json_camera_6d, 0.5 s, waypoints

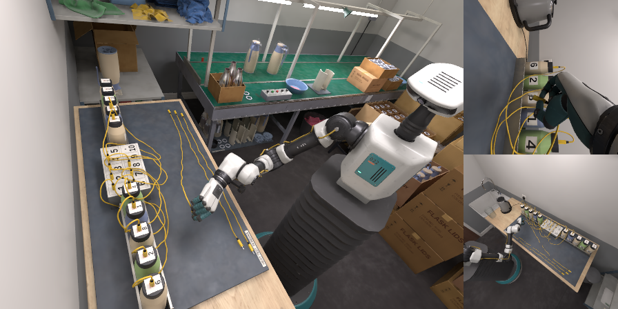R -139 201 797, -84 51 18, 12 51 -85, 0, tips 18 36 106, 19 56 108, 7 45 63, -10 43 56, -22 42 51. Base. Camera 870, 21 -70 -68
{"arm": {"position": [-0.139, 0.201, 0.797], "rotation": [0.529, 0.693, 0.490, 0.123, 0.508, -0.852], "gripper": 0.000, "thumb": [0.018, 0.036, 0.106], "index": [0.019, 0.056, 0.108], "middle": [0.007, 0.045, 0.063], "ring": [-0.010, 0.043, 0.056], "little": [-0.022, 0.042, 0.051]}, "base": [0.000, 0.000, 0.000]}

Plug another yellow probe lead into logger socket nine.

{"arm": {"position": [-0.185, 0.175, 0.775], "rotation": [0.189, 0.618, 0.763, 0.362, 0.679, -0.639], "gripper": 0.000, "thumb": [0.018, 0.042, 0.103], "index": [0.020, 0.050, 0.105], "middle": [0.007, 0.045, 0.062], "ring": [-0.011, 0.043, 0.055], "little": [-0.021, 0.041, 0.052]}, "base": [0.000, 0.001, 0.000]}
